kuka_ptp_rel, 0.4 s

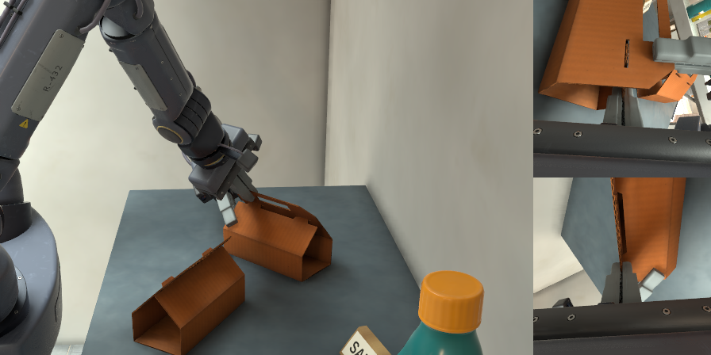R joints -30 41 1 112 -107 13 4, 495 65 117, 54 37 -76, -62 -43 -65, 1. L joints 22 50 9 100 48 53 94, 470 84 60, 4 -90 -43, -55 -38 74, 1. Torso joints 470. Base. Camera 209 -1032 581, 26 90 -36, 96 -28 0

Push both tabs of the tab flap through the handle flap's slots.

R: PTP_REL {A1 10.99, A2 1.60, A3 11.63, A4 6.31, A5 -28.16, A6 11.10, A7 22.07}
R: GRIP(0.0)
L: PTP_REL {A1 -0.06, A2 -1.36, A3 0.70, A4 2.41, A5 0.69, A6 -3.63, A7 -3.30}
L: GRIP(0.0)
